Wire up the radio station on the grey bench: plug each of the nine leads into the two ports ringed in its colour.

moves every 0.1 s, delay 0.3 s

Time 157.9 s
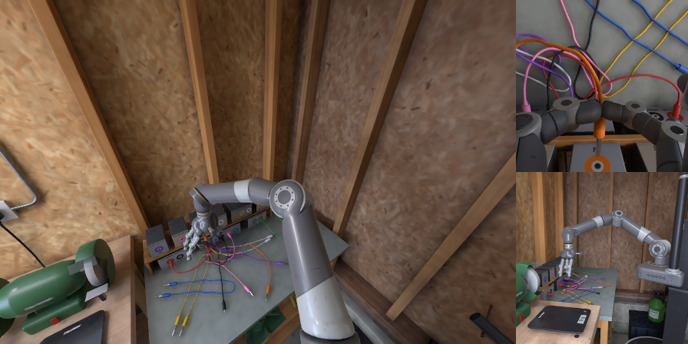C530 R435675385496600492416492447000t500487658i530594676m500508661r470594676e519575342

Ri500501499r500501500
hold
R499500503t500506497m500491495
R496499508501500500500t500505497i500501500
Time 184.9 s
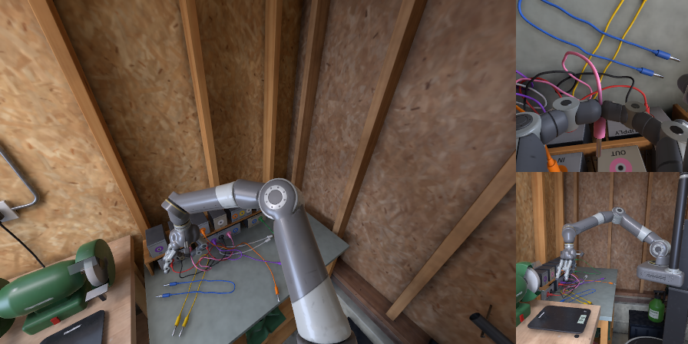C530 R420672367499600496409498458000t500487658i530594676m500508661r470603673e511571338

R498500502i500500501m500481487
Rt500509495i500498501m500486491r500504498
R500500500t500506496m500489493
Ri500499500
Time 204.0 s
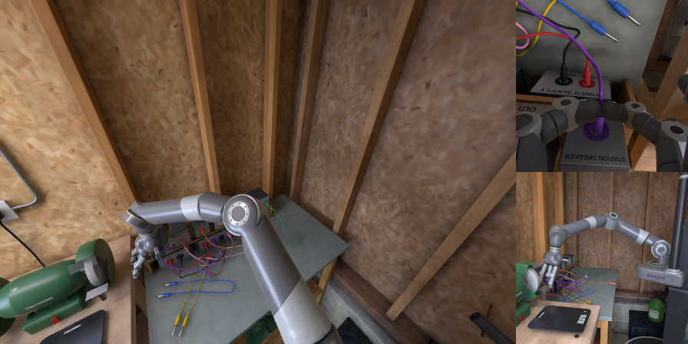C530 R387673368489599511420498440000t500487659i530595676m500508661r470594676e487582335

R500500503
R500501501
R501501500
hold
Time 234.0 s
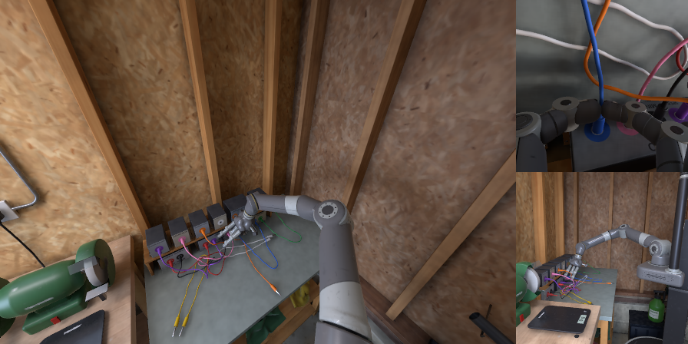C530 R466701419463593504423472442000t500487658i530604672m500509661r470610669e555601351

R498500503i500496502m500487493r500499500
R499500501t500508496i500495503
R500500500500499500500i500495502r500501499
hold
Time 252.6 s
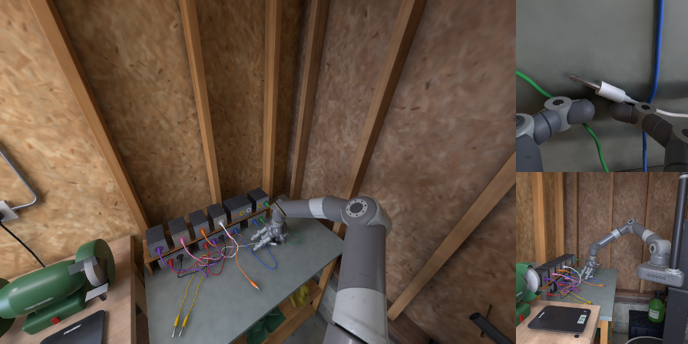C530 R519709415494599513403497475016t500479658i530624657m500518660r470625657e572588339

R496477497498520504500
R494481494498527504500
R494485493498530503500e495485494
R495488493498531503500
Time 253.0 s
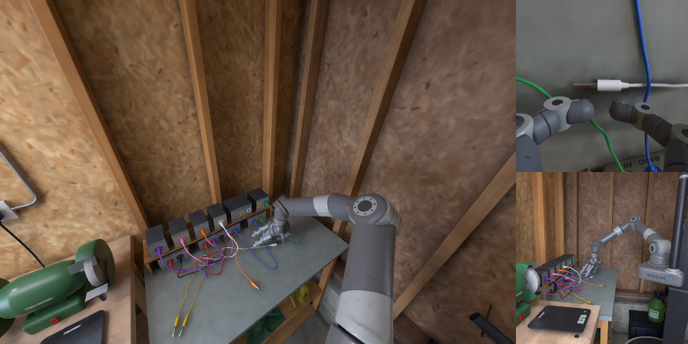C530 R519702413492599513401493489016t500479658i530624657m500518660r470625657e574583335

R496492493499531503500
R495495493499530502500
R495499493499530502500
R495501494500531502500
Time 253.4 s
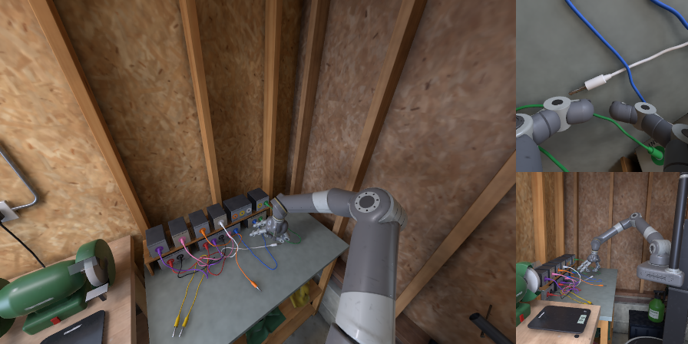C530 R517696410493599514407489535016t500479658i530624657m500518660r470625657e572576332

R496502494500530502500e487492500
R496501494499527502500e490495500
R498501495500521501500e491495500
R498500497500513500500
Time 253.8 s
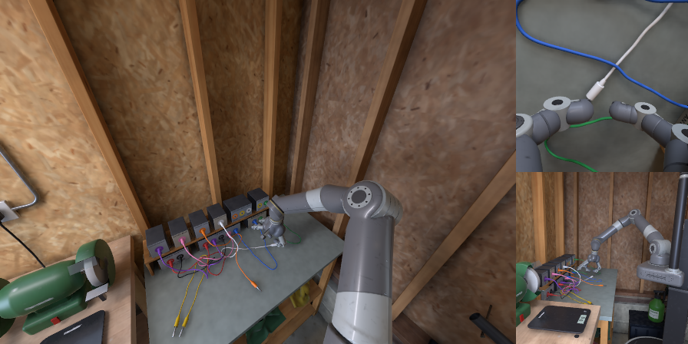C530 R515695407497599516430487570016t500479658i530624657m500518660r470625657e565570331

R499500498500506500500
hold
R500500500
hold
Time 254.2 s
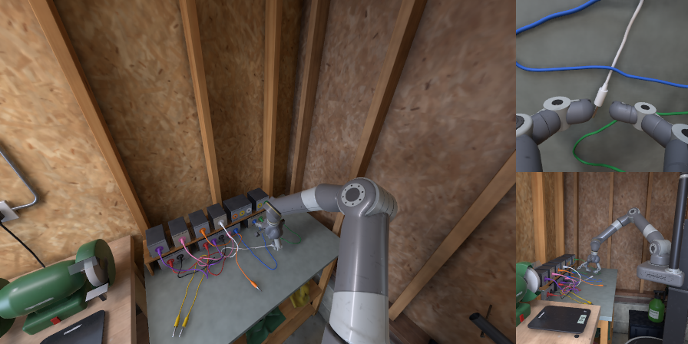C530 R514696405501599516457486589016t500479658i530624657m500518660r470625657e561568331

R499503502499502500500
R498510504499508500500
R497517506498514500500
R498520507498516499500
R498519507498513500500
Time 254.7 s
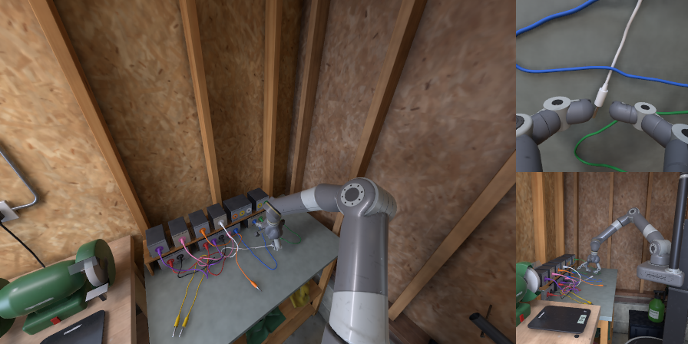C530 R514696405501599516458486590016t500479658i530624657m500518660r470625657e561568332

R498517504499508500500
R500514501500504500500
R500510500
R500507500t500505500m500495500
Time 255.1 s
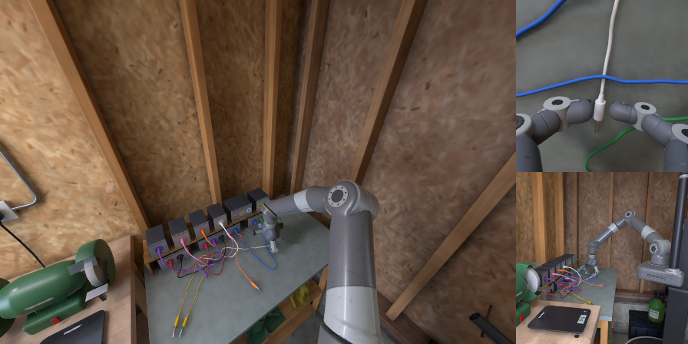C530 R513703407504599512478489597016t500479658i530624657m500518660r470625657e556574338

hold
R500501500m500495500
Rt500504500m500495500
Rm500495500
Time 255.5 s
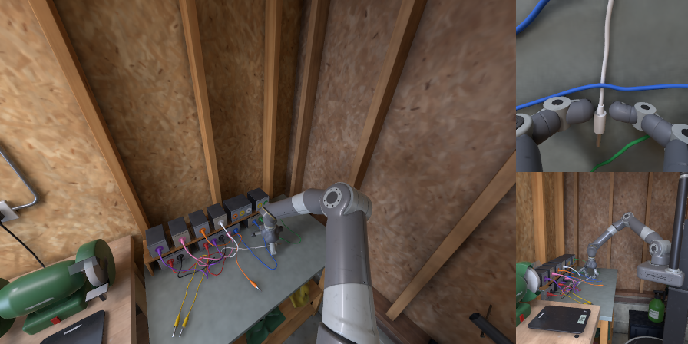C530 R513709408505599511483490598015t500479658i530625657m500517660r470625657e555577340

Rt500503501m500495500
Rt500499500m500499499
Rt500504498i500497503m500492496r500497502
Rt500509495i500495505m500485491r500494505
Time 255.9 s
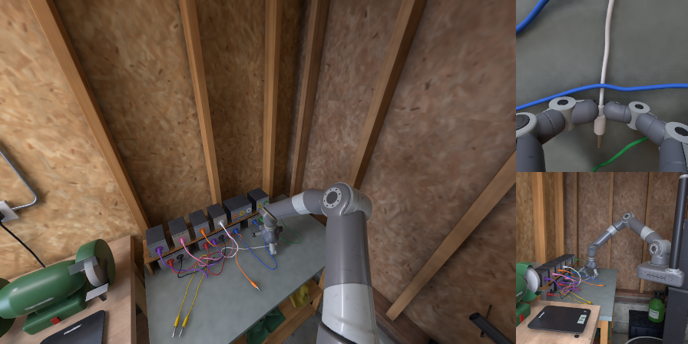C530 R513709408505599511483490598005t500484658i530625657m500512660r470625657e555577340

Rt500513493i500493506m500479487r500493506
Rt500511494i500493506m500483489r500492506
Rt500508495i500492506m500487492r500492506
R500497500t500507497i500492506m500489494r500492506
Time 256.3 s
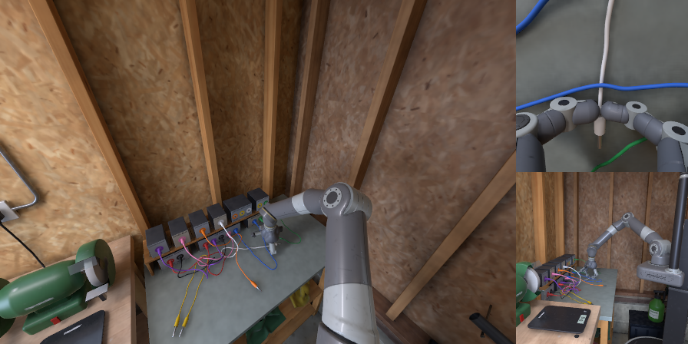C530 R513709408505599511483490598000t500485657i530624658m500508660r470622659e555577340

R500488500t500507496i500492506m500488493r500492505
R500479499500496500500t500508496i500492505m500487493r500492505e505490492
R500473497500491500500m500486492r500495503e509487488
R501471496500486500500t500509495i500496502m500485491r500496503e511487487
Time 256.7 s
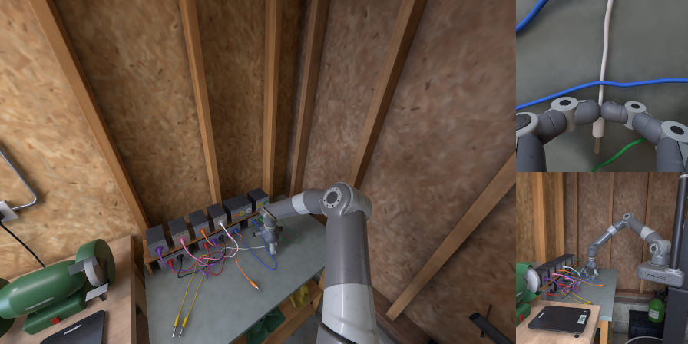C530 R513709408505599511483490598000t500486657i530615664m500508660r470613666e555577340

R500472495499482501500t500510494i500495503r500496502e512488486
R501474495499481501500i500495503m500484490r500496502e512489487
R501474496499480501500
R501474495499480501500t500511494i500496502m500482489r500498501
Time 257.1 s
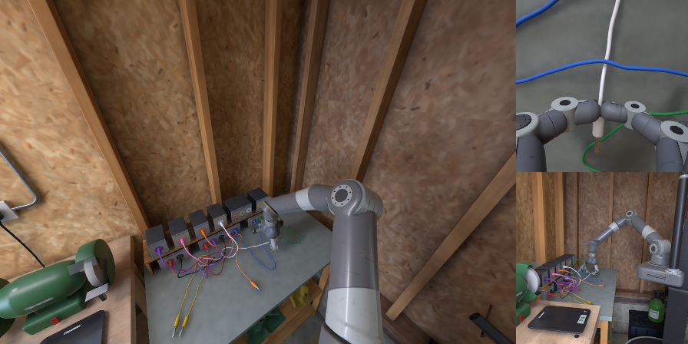C530 R513698407503599512471489595000t500486658i530607670m500508660r470606671e558571335

R501475494499480501500t500512493i500496502m500482488r500497501
R501476495499481501500
R501478496499483500500t500513493i500496502m500480487r500496502
R500483497499488500500
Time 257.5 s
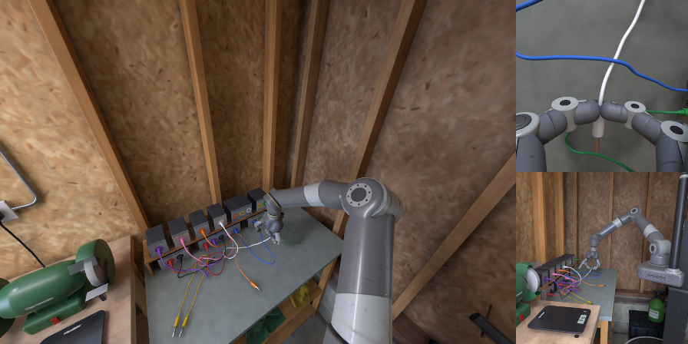C530 R513686405498599511443490581000t500486658i530602673m500508660r470602673e564566329

R500492499499494500500t500513492i500496502m500479486r500497502
hold
hold
hold
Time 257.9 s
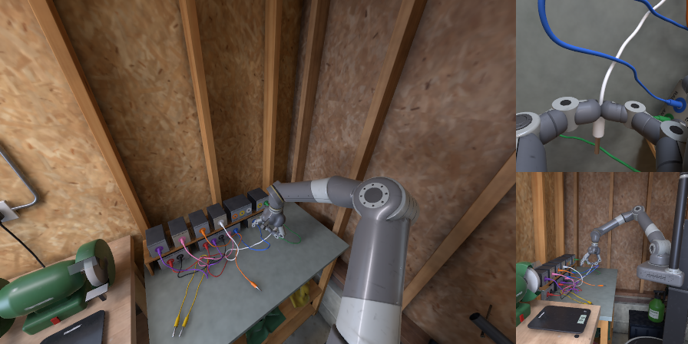C530 R513676403495599509424490564000t500487658i530598675m500508661r470598675e567563324

R495499503499492500500t500513491i500499500r500498501
R491498508499483500500e503513510
R488498512499476501500
R487498512499473501500
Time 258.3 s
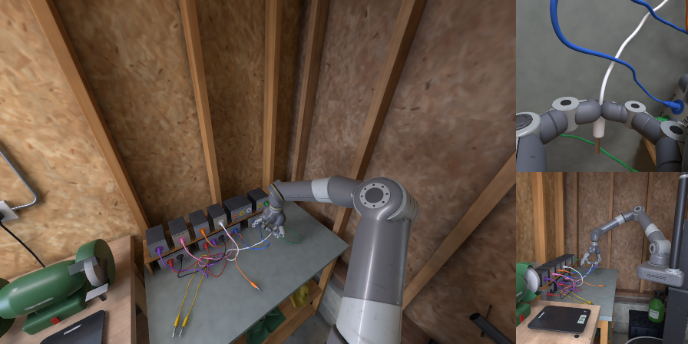C530 R513676403495599509423490563000t500487658i530596676m500508661r470596676e567563324

R485497513499471500500
R485497513499471499500
R486497514498471500500
R486497513498471500500
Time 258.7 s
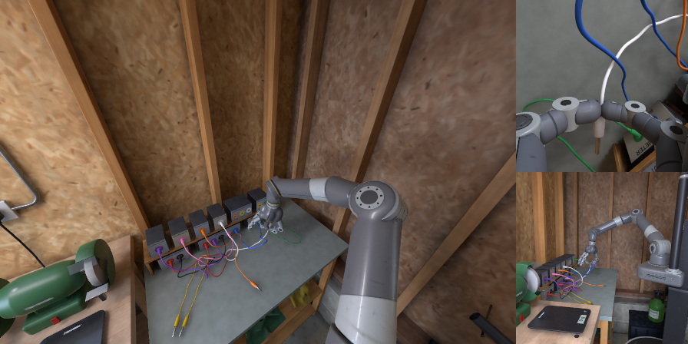C530 R509675407491600505408490539000t500487658i530595676m500508661r470595676e567569330

R485498513499471499500
R485498513499472499500e483515515
R486497512499473499500e483515514
R488498512500476499500
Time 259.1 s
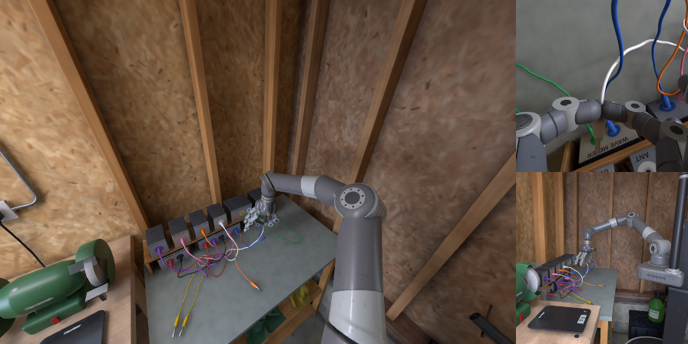C530 R501674413491600497401490490000t500487658i530595676m500508661r470595676e561576337

R488500513500484499500
R490502513500493499500
R495503508
hold
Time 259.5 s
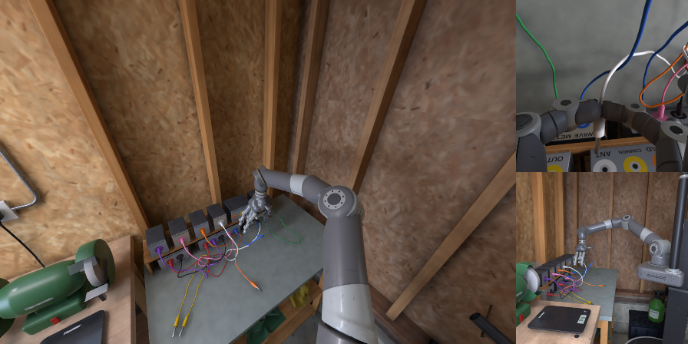C530 R495673418494600493414491451000t500487658i530595676m500508661r470595676e553582343

hold
hold
hold
hold
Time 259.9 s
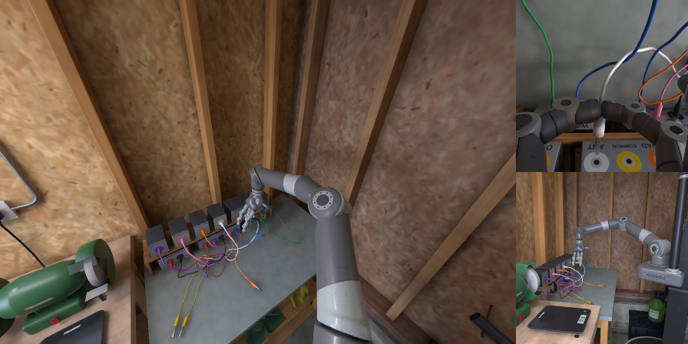C530 R493674422495600492417491445000t500487658i530595676m500508661r470595676e548585346

hold
hold
R497500505500499501500t500512493i500499500m500481488
R494500509t500511493m500483489
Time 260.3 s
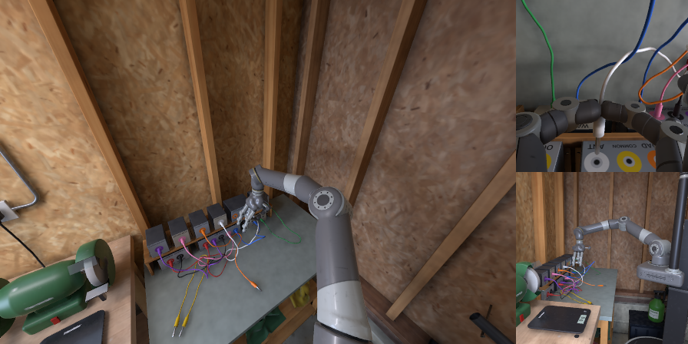C530 R493673422495600492417492445000t500487658i530595676m500508661r470595676e548585346

R494502509500499500500t500510494m500484490
R495503507t500509495m500485491
R496502506m500486492
R497501505501500500500t500508495
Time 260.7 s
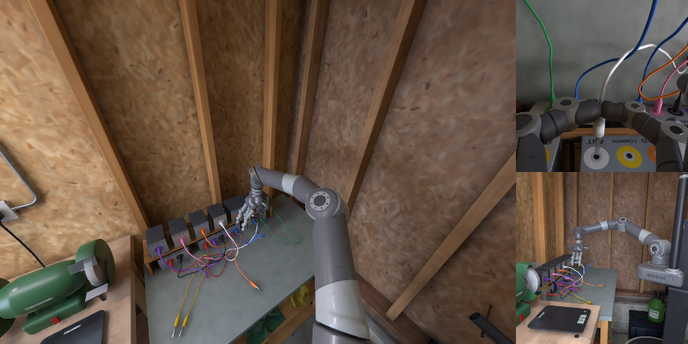C530 R491674424494600492417491445000t500487658i530594676m500508661r470595676e547586347

R498500503502500501500t500507496m500488493
R499498502503500502500t500504497i500501500m500493496
R499497502504499503500i500503499r500503499
R499497501504499503500i500504499r500504498
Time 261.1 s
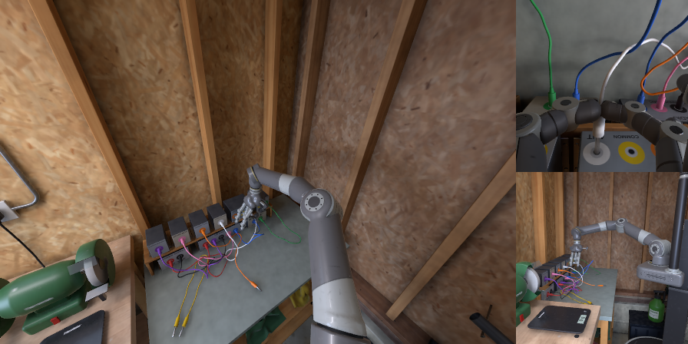C530 R489675427494600493418491444000t500487659i530594676m500508661r470595676e544588348

R500496501504500503500i500504499
R499496501503500503500i500503499
R500497501502500502500
Ri500499500
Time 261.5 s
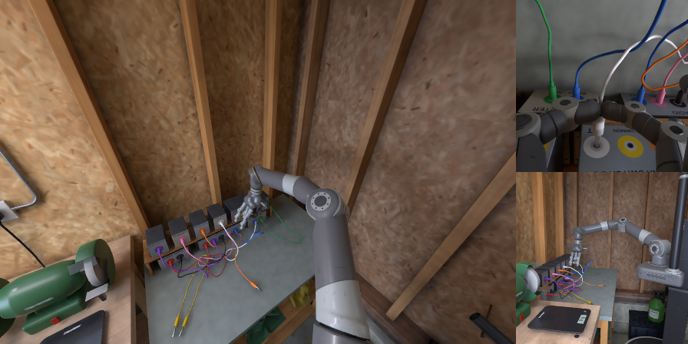C530 R489674428490600498418491443000t500486659i530597675m500508661r470597675e547587347

Rt500506497i500498501m500492496r500498501
Ri500497501m500491495
Rt500507496i500497501m500490494r500497501
R499500501501499501500
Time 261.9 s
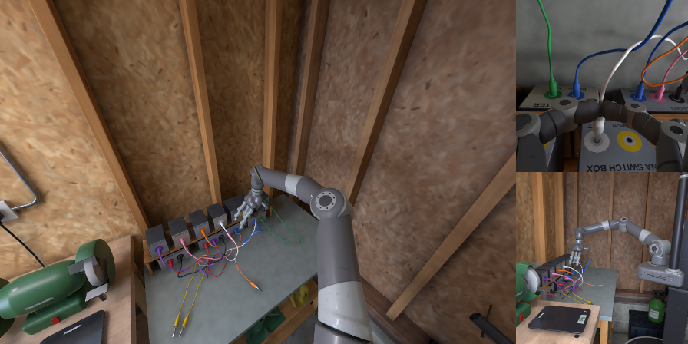C530 R489673428488599501418491443000t500486659i530598675m500508661r470598675e550586346

R498500503504498503500r500498501
R497500505505498504500t500508495m500489493
R496499506505498503500m500488493
R495499508504499502500
R494498509
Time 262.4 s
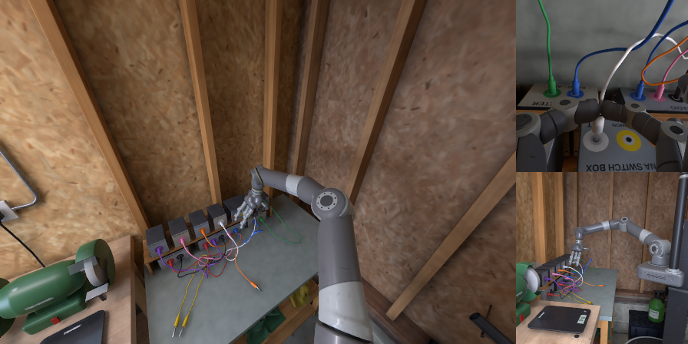C530 R489673429486599503419491442000t500486659i530595676m500508661r470595676e552586346

R493499511
R492498512
R493499510
hold
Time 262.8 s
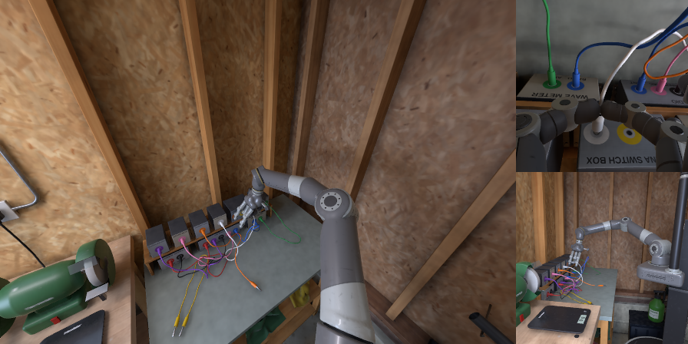C530 R487673431483598507420491440000t500486659i530595676m500508661r470595676e552586346

R496499506
R498500504
R499500502
R499501500e504503501
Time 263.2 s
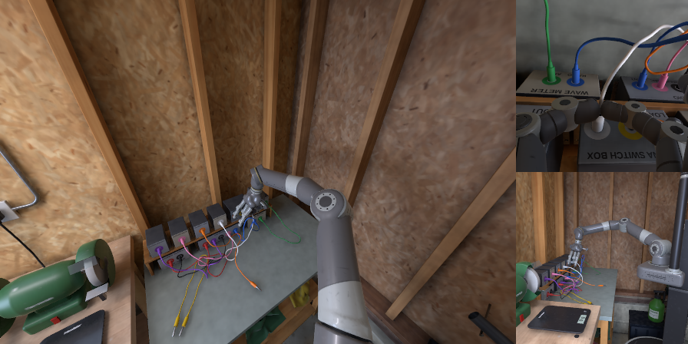C530 R486673433483598507420491440000t500486659i530595676m500508661r470595676e550587348

R499501500500499500500e503504501
Re500501500
R499501500
hold
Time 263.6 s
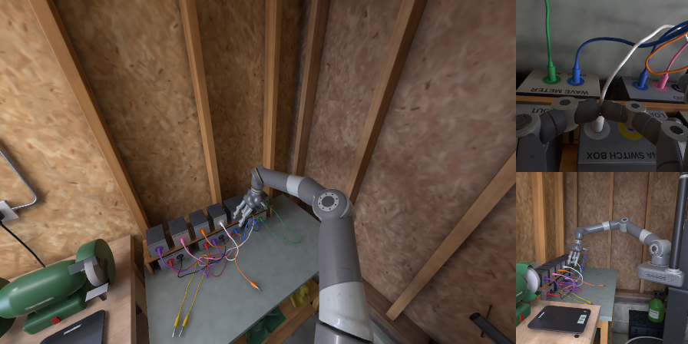C530 R486673432483598508420491440000t500486659i530595676m500508661r470595676e552587346

hold
Rt500507495i500502499m500489493r500503499
Rt500502497i500513493m500498496r500514492
Rt500496498i500519489m500507498r500517491
Rt500494499i500523486m500510499r500526483
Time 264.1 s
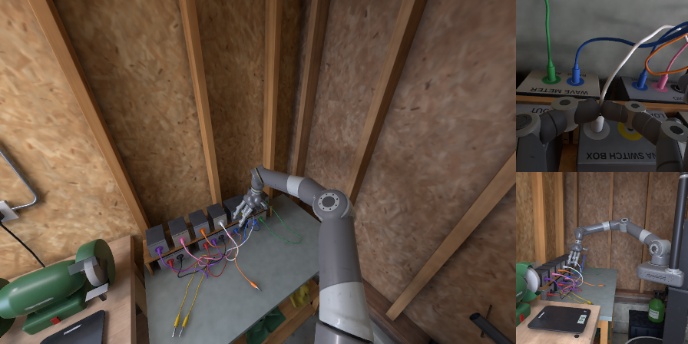C530 R486673432483598508421491440000t500486659i530595676m500508661r470595676e552587346

Rt500493500i500519486m500511501r500518488
Rt500494500i500512490m500506501
Ri500506495r500505495
Rt500499500r500503497
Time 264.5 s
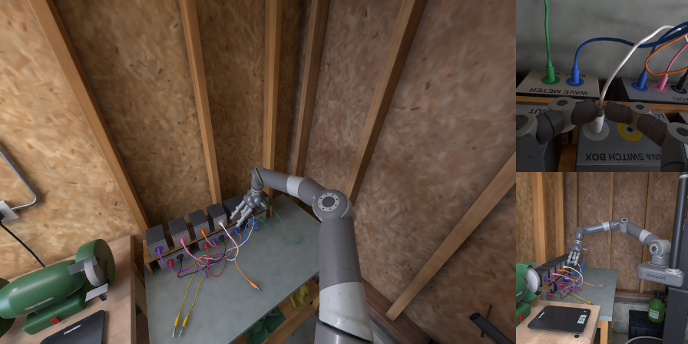C530 R486673432483598508421491440009t500482657i530616664m500515659r470617664e552588346

R503495496t500501500
R507487489500501500500
R511477482500507500500
R511470478499516500500
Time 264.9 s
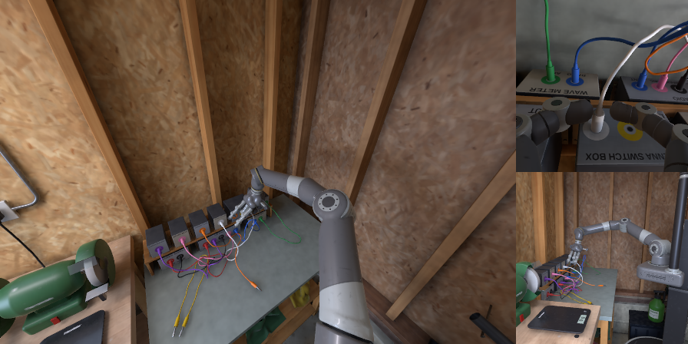C530 R486673432483598508421491439017t500478657i530625657m500519660r470624657e552588346

R509468475499524500500
R507469472498529500500e509466473
R507471469498530500500e507467472
R506475466498530500500e503467470
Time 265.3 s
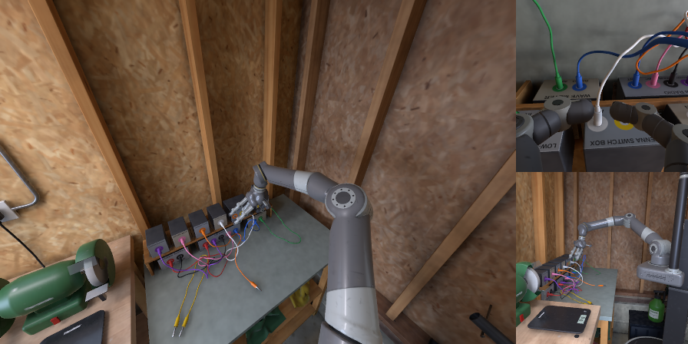C530 R490664425484598510414491450016t500479658i530625657m500519660r470624657e557578340

R504481463498530500500
R501486461498530501500
R500493459498531501500
R499499458498531500500
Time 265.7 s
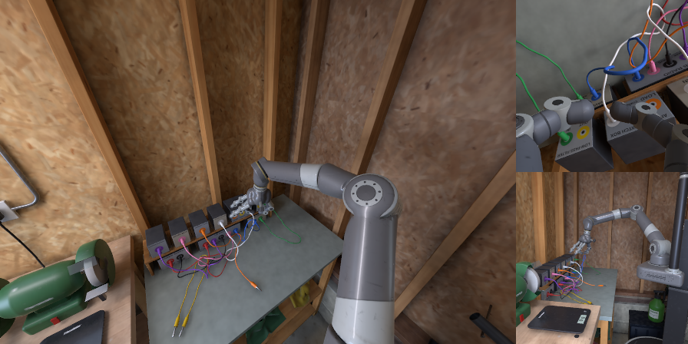C530 R493650409491599515400491500016t500479658i530625657m500519660r470624657e561562327

R497505458498530500500e490478473
R496511460498530501500
R496517462498530501500
R495522465499530501500
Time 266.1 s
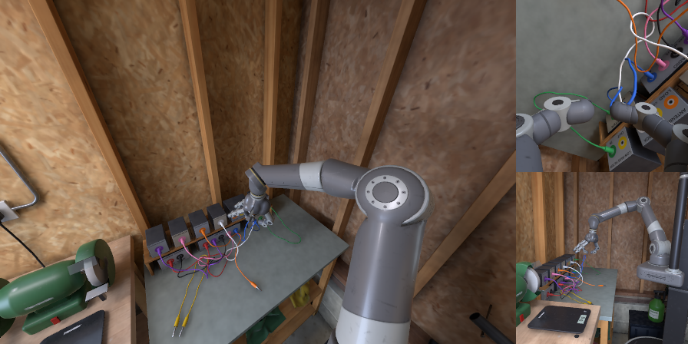C530 R493648391497599516412490546016t500479658i530625657m500519660r470624657e557548312

R494526468499531501500
R493529470499531502500e485497500
R493532474499530502500e487501506
R494535478500530501500e485504512
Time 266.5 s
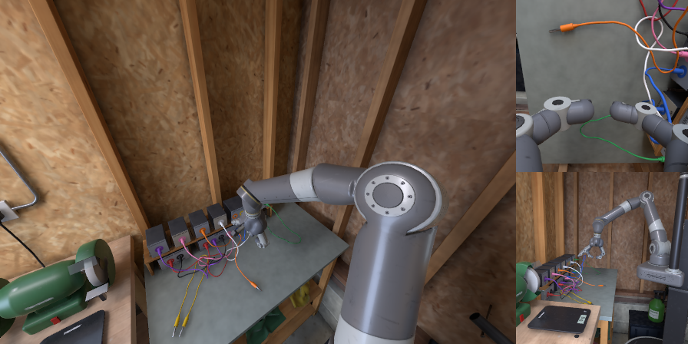C530 R491657374503599514443490581016t500479658i530625657m500519660r470624657e551541303

R493537481500530501500
R493539484500531502500
R494540489500530502500
R494539492500529501500
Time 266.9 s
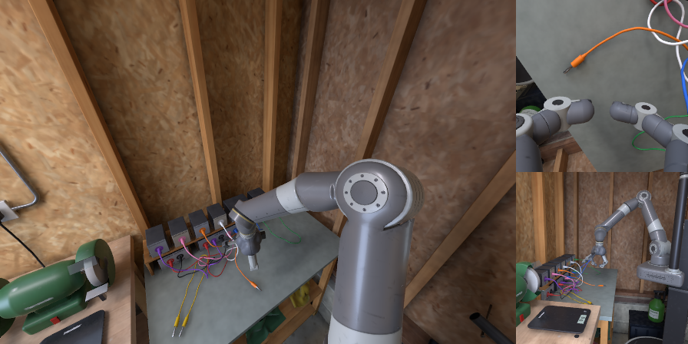C530 R489672363508599511487490599016t500479658i530624657m500519660r470624657e543541305

R495535495501526501500
R496527498501520501500e490514519
R498516499500513501500e496510513
R500506500e498503505
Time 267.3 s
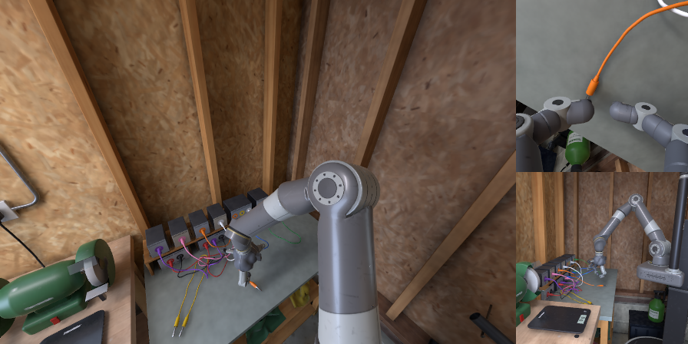C530 R486689358511599507532490594016t500479658i530624657m500519660r470624657e535547316

hold
hold
hold
R503512501501499500500
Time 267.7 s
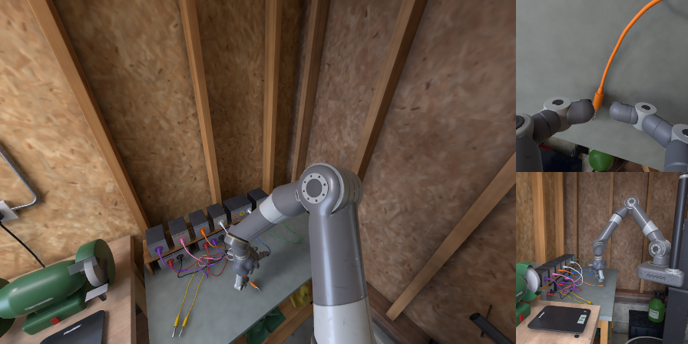C530 R485696358511599505547490588016t500479658i530624657m500519660r470624657e532551322

R505524501501498501500r500501500
R504525501501498501500
R502520501
R500515500e497510510
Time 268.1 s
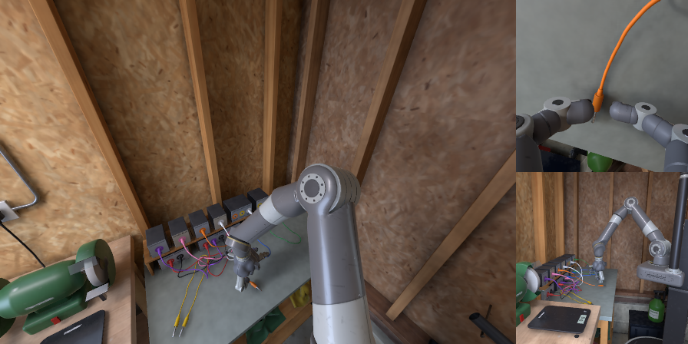C530 R486698359511599506546490588016t500479658i530624657m500519660r470624657e532552323

R500511500
R501506500r500499501
hold
R500500500
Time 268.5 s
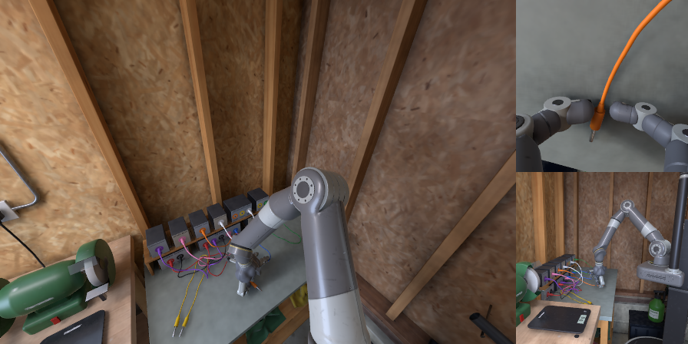C530 R487708359510599507544489589016t500479658i530624657m500519660r470625656e530557328

Rt500504500m500496500
Rt500505500m500495500
hold
Rt500504500m500495500
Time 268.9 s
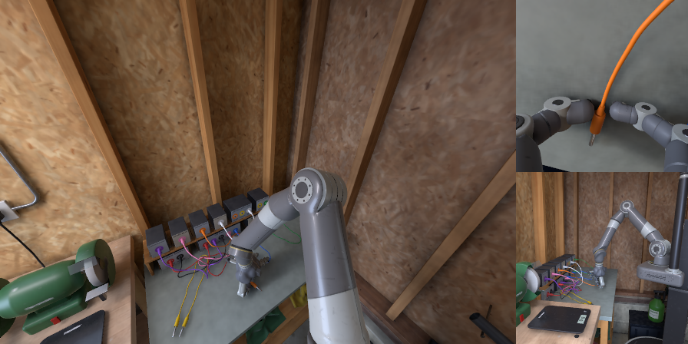C530 R487709359510599507544489589016t500479658i530625657m500519660r470625657e529558329

Rt500503500m500495500
Rt500498500m500495500
Rt500502499i500499501m500496498r500499501
Rt500507496i500494505m500488493r500495504
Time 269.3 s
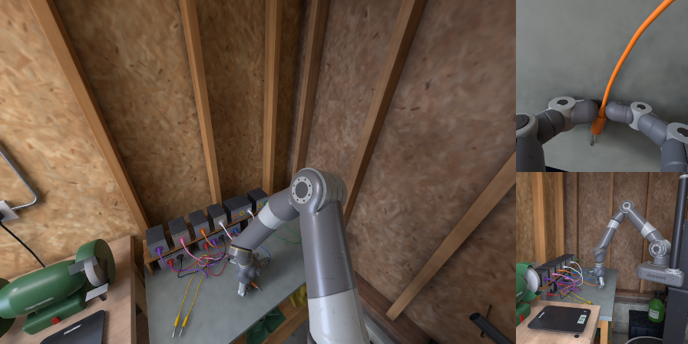C530 R487709359510599507544489589006t500484658i530625657m500513660r470625657e529558329

Rt500513493i500493506m500482488r500493506
Rt500513493i500493506m500481488r500493506
Ri500492506r500492506
R500500500500500500500t500512493i500492506r500492506
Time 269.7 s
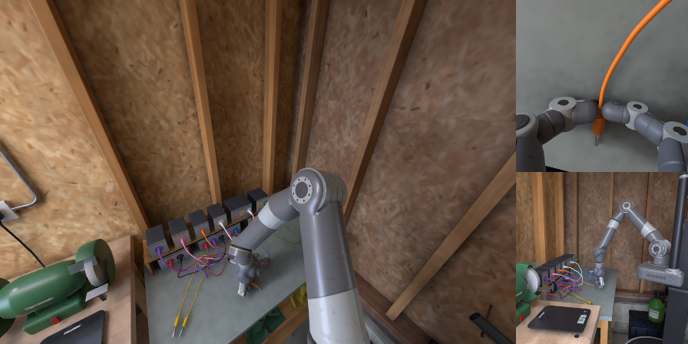C530 R487709359510599507544489589002t500485657i530623658m500510659r470624658e529558329

R500498500i500492506r500492506
R500492499i500492505m500481488r500492505
R501484499500500500500t500512493i500492505r500492505
R500476501501499500500i500492505r500492505
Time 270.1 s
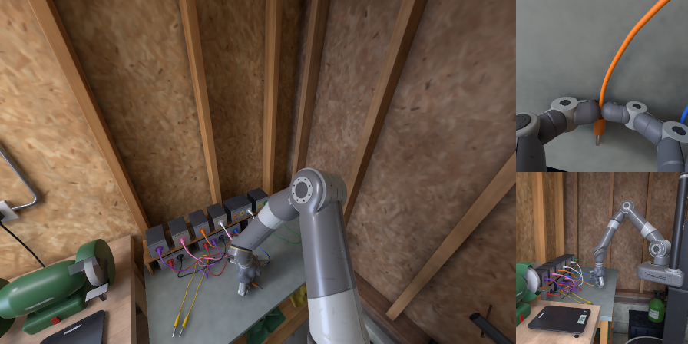C530 R487709359510599507544489589000t500486657i530615665m500509659r470615665e529558329

R498471504501498500500i500492505r500492505
R495467506501496499500i500492505r500493504
R495464508501495499500
R494463509502495499500t500511494m500483490e507486480
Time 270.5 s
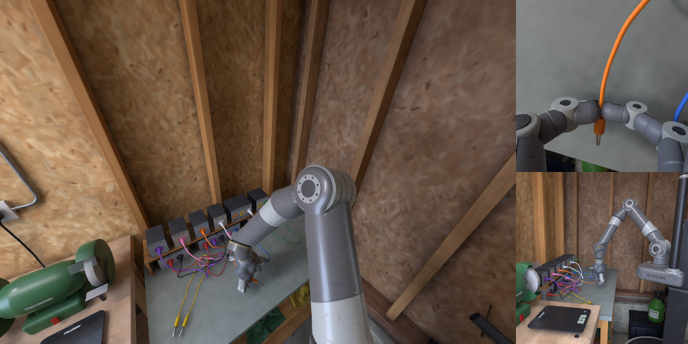C530 R486701359510599508543488590000t500487657i530606671m500509659r470605672e531554325

R494465508502495499500t500512493m500481488r500498501
R495471507501495499500
R496477506501496499500
R498488504t500511494m500483490r500498500
